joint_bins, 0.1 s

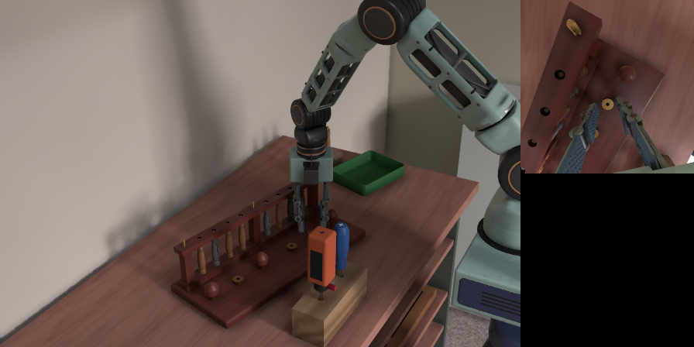R joints -11 41 -24 109 26 36 33, 494 -59 59, -1 0 -100, -88 -47 1, 36. Torso joints 429. Base. Camera -139 1143 938, 47 -74 -48, -85 -52 -4

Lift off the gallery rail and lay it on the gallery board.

125 120 125 127 123 136 130 67 128 128 128 128
